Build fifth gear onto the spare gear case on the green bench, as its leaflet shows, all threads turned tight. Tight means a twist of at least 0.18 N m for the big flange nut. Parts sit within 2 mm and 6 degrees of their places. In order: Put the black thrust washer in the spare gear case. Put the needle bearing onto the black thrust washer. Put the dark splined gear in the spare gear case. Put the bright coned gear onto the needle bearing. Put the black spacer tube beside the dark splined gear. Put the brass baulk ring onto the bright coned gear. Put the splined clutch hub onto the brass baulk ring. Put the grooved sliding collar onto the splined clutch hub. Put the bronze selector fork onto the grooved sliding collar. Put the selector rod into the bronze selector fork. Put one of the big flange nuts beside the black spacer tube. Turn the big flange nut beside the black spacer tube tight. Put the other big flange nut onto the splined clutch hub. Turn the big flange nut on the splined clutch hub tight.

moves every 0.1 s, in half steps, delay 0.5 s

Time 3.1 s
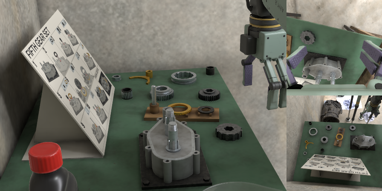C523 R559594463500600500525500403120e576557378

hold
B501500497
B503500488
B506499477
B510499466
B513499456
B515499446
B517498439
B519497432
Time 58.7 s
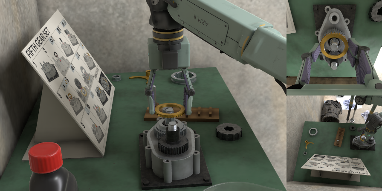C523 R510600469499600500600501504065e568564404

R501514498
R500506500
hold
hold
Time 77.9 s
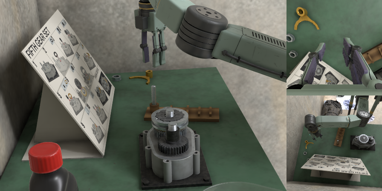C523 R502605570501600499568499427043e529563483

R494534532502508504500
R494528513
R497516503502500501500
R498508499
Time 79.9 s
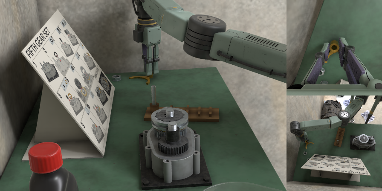C523 R499623598500600500550500414022e535575516

R509460413500480497500
R508476402500478497500
R509476397498478499500
R509476400498478499500
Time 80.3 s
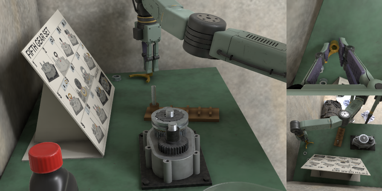C523 R499619596500600500552500414022e535574515

R510478398500478497500
R510478398500478497500
R509478397498478499500
R509478400498478499500
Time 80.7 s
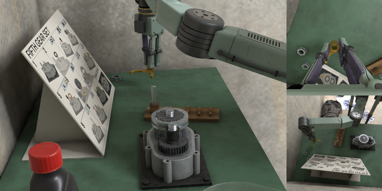C523 R501610577499600501564501423022e530567495

R509476400498478499500
R509476397498478499500
R509478397498478499500
R510478398498478499500
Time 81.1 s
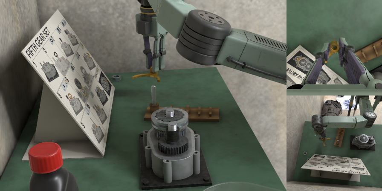C523 R503605555500600501576501435022e529563472

R509476397498476499500
R508476399500478497500
R508478399500478497500
R510478398498478499500
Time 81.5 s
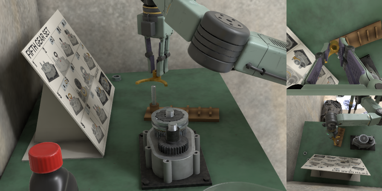C523 R505600533499600501585501448022e534560452

R509480403498478499500e556492435
R505496423498482499500
R504512446500488500500
R503520471500494500500
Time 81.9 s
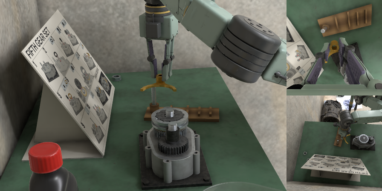C523 R507595510500600501593500463022e543558433

R501518490
R498512499
hold
hold
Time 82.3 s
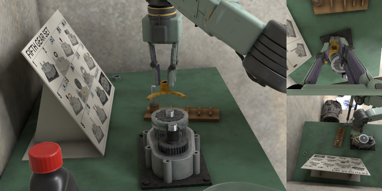C523 R509593492500600501597500478022e554557419

hold
R502506501
R504512501499502502500
R503516500
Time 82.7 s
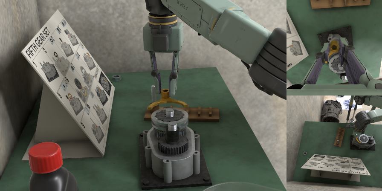C523 R509596489500600501598500479022e556560416

R502514501
R500512500
R500508500
R500504500
R501502498
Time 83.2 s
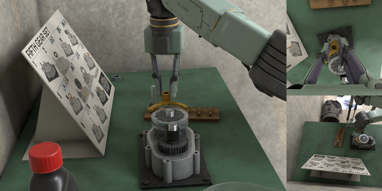C523 R509598489500600500598500478022e556560415

R501502493
R500502487
R500502482
R500502482
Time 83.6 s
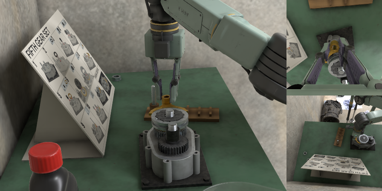C523 R509600489500600500598500478022e556561415

R500502484
R500502487
R501502490
hold
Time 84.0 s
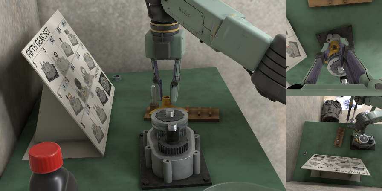C523 R509600488500600500598500478022e556562414

R500502497
hold
hold
hold
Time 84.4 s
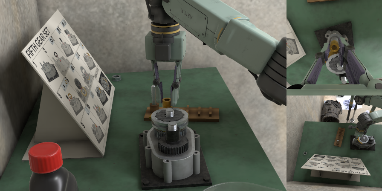C523 R510600485500600500598500478022e558563412

R500504500498500499514
hold
R500502500500500500500
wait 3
R497488510500500500496
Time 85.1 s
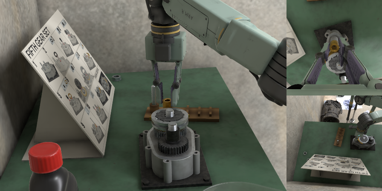C523 R510600484500600500598500478022e559563412

R494464529
R490460555
R486480578
R483496591
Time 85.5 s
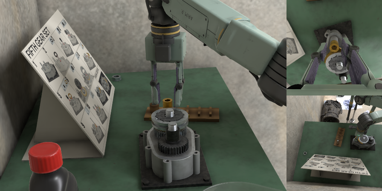C523 R510601484500600500598500478036e559563412

R481500597
R482500595
R482502592
R484510574
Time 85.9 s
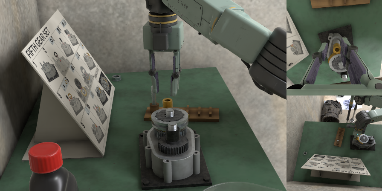C523 R508595491500600500598500478032e555559417

R491524548
R496528523
R498522509
R499514502
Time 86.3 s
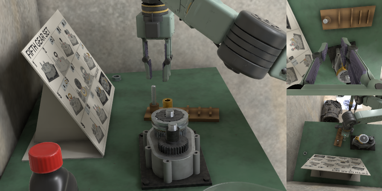C523 R504594511501600500598499478032e544555434

R500508500
hold
hold
hold
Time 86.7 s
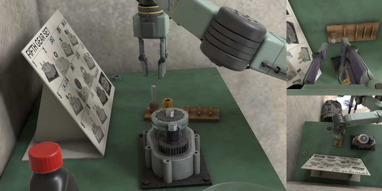C523 R502598523500600499598500478032e539556443

R498518499
R498536499
R498538499
R500530500
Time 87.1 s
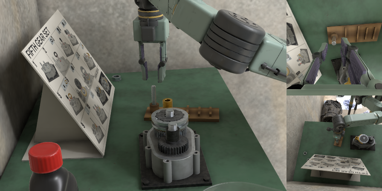C523 R502600523500600500598500478032e538557443

R500520500
R500512500500500500475
hold
R500502500
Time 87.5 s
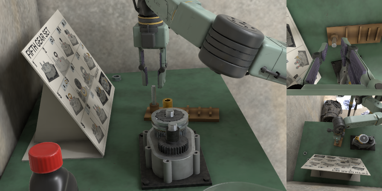C523 R502605523500600500598500478032e538559442

R500502500
hold
hold
hold
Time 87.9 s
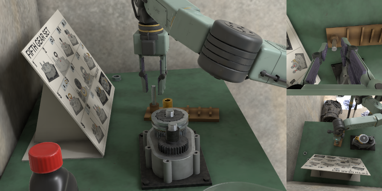C523 R502609523500600500598500478031e537561441

R500484500
R501466498500500500496
R501448498
R500438497
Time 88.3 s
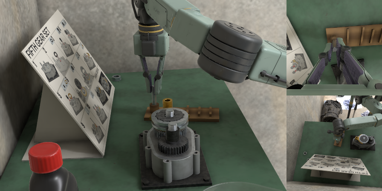C523 R502609523500600500598500478010e537561441

R503432484500496500500
R507432467500492500500
R512448439500488500500
R515466418500486500500
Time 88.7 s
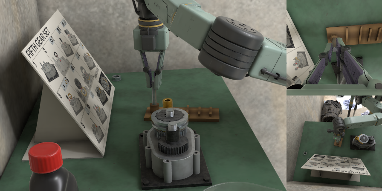C523 R502605523500600500598500478009e538560441

R517472409500484500500
R517472412498484499500
R517472412498482499500
R516474416498484499500e541504449
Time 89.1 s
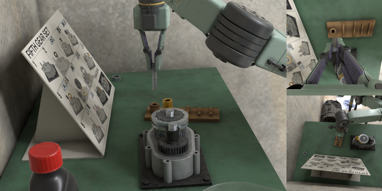C523 R503590518500600500598500482009e541554440

R514482428498486499500e532512456
R509494450498490499500e518518470
R503504471e510512482
R502510488500498500504e511500491
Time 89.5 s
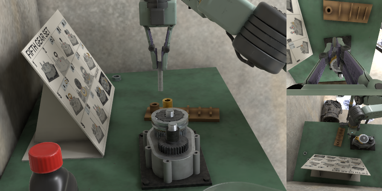C523 R507584498499600500600501494009e551552427

R501508498e508494497
R500504500
hold
hold
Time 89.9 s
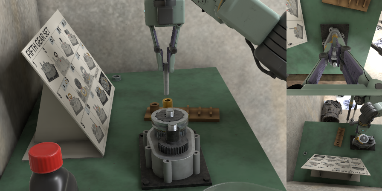C523 R509581484500600500600500504009e558554417

hold
hold
hold
R499506502
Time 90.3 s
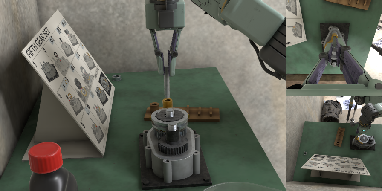C523 R509582484500600500600500504009e560554416

R500512503
R502518501
R500522500
R500524500
R500524500
R500522500
R500522500
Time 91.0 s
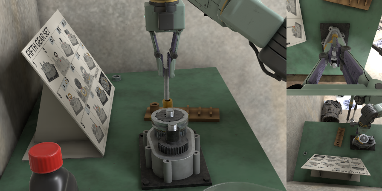C523 R509584484499600500600501504009e560554416

R500524500
R500524500501500498500
R500524500
R500522500
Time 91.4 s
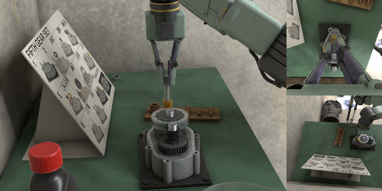C523 R509589484500600500600500504009e559557414

R500518500
R500512500
R500506500
hold
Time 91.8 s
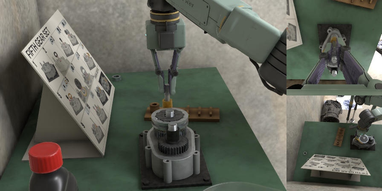C523 R509594484500600500600500504009e559559413

hold
R500504500500500500519
hold
hold
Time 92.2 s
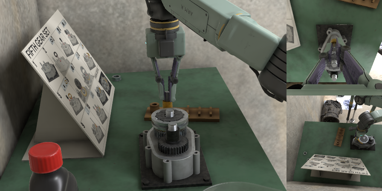C523 R509598484500600501600500504009e559561412

hold
hold
hold
R500484500
R500460500
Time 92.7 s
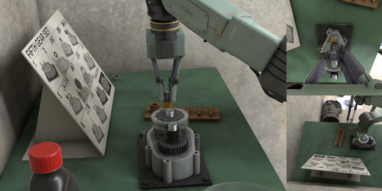C523 R509598484500600501600500504014e559562412

R502450501
R500458500
R500474500
R498486499
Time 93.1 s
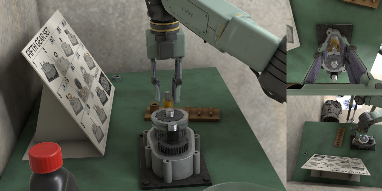C523 R509598484500600501600500504028e559562412

hold
hold
hold
B504501502
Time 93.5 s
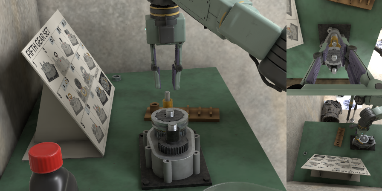C523 R509589484500600501600500504029e559558414

B516503507
B532505514
R496504502498500499500 B543507519
B546508521
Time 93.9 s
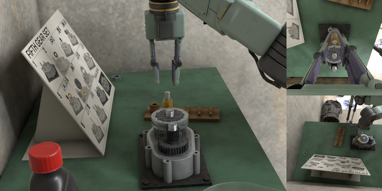C523 R509588484500600501600500504029e559557414

B540506518
B528504512
hold
hold
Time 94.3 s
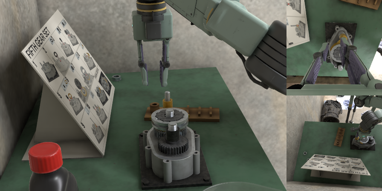C523 R499587482500600501600500507028e554557414

hold
hold
hold
hold
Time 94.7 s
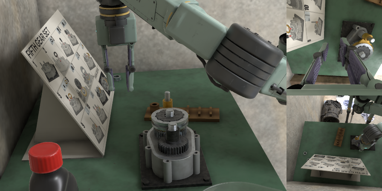C523 R483588479501600500599499512028e539556414

R499500507500500500519
R495504540500496500500
R492510577500492500500
R491516597500488500500
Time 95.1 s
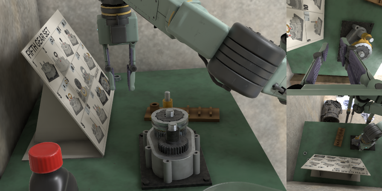C523 R484588479500600500599500511028e539556414

R490520602500484500500
R490522604502480501500
R488524603502480501500e440512567
R488524603502480501500e439520571
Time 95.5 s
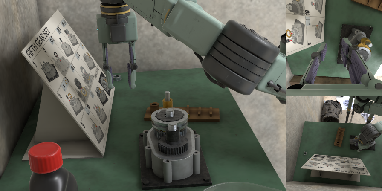C523 R483588485500600500599500514040e537556415

R488526603502480501500
R490522604502480501500
R490520602502482501500e457514584
R488522603502482501500e453530589
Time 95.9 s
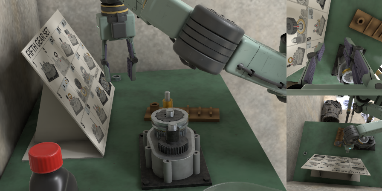C523 R481593507500600500597500526048e526552429

R488526600502480501500e464522588
R488524603502480501500
R488522603502482501500
R488524603502482501500
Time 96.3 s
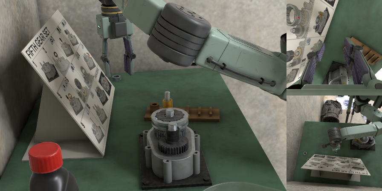C523 R478598530500600500592500540047e515554446

R488524603502480501500
R488522603502480501500
R487522602502482501500
R487522602502482501500
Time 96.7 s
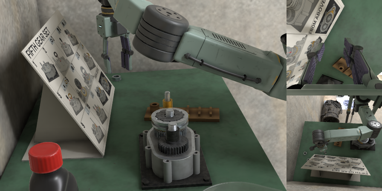C523 R476603553501600500585500553048e507558466

R488524597502480501500
R490532576500486503500
R494538547500492503500
R493532523
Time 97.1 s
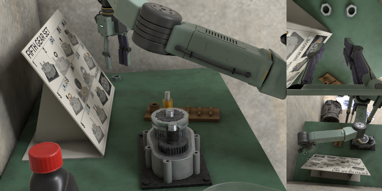C523 R474608575501600500576500565048e505561489

R496522507502498501500
R499512502
R498506499
hold
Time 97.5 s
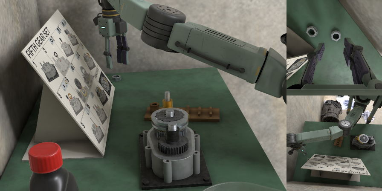C523 R472615594501600499568500574048e509567512

hold
hold
R499516502503496500500
R497532500503494500500
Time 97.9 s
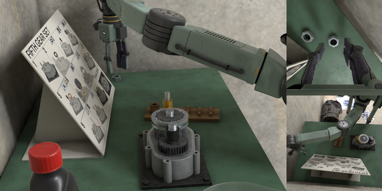C523 R471619596500600499567500575048e510569515

R497530497
R500520500500500500471
R500508500
R500504500
R500502500
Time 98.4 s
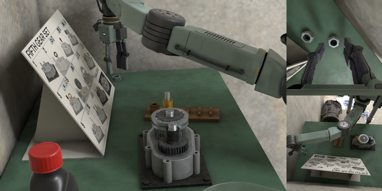C523 R471620596500600500566500575047e509570514

hold
hold
R504472477500488500500
R508446451500474500500
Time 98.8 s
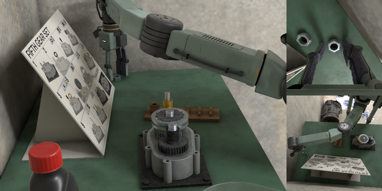C523 R471625596500600501565500576044e508572513

R510448424500462500500
R513470408498452499500
R513480395498446499500
R516478395500446497500
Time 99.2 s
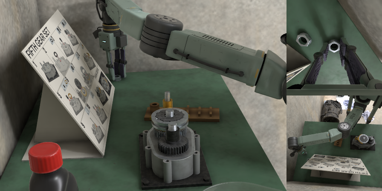C523 R471626596500600501565500576027e508572513

R516478395500446497490e497490395
R515480397500446497500e502498399
R515480397498446499500e508502402
R517478394498446499500e515502402
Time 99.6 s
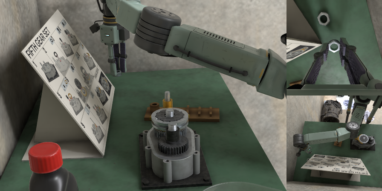C523 R473616581499600500542500591026e505564496

R517478396500446497500e524492407
R519480398500446497500e535482409
R523478399498446499500e543482410
R527478397498446499500e538504412
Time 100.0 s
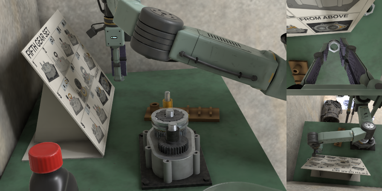C523 R476612558499600501502499600026e505560472

R529478398500446497500e542508414
R527480397500446497500
R530478400498446499500
R535478401498444499500
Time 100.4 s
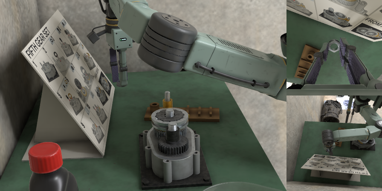C523 R480607535499600501462499592026e511558450

R535478401500444497500
R536478402500446497500e571508432
R539478402498446499500e567524434
R541480403498446499500e578514440
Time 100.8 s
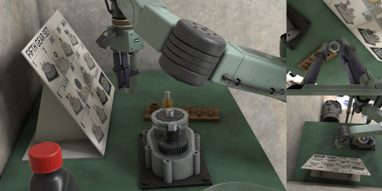C523 R486602513499600501428499570026e521558430

R539478405500446497500
R539478405500448497500
R541478403498448499500
R539482405500448500500
